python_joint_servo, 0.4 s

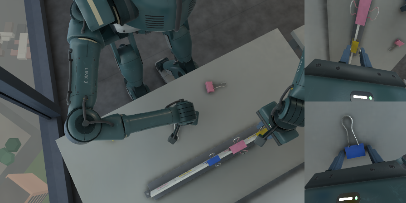R joints 92 31 -113 109 -89 66 113, 384 -92 13, -9 7 -99, -61 -79 0, 69. L joints 116 15 -124 73 -62 71 -43, 563 95 177, 10 0 -99, -99 1 -10, 28. Torso joints 333. Base. Camera 495 -271 1003, -21 12 -97, 47 88 1
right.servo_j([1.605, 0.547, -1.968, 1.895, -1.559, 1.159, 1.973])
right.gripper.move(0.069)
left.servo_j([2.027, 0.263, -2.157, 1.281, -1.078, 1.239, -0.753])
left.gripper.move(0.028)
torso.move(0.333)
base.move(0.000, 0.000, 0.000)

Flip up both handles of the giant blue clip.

right.servo_j([1.602, 0.544, -1.967, 1.886, -1.549, 1.164, 1.967])
right.gripper.move(0.029)
left.servo_j([2.012, 0.258, -2.161, 1.276, -1.085, 1.230, -0.751])
left.gripper.move(0.055)
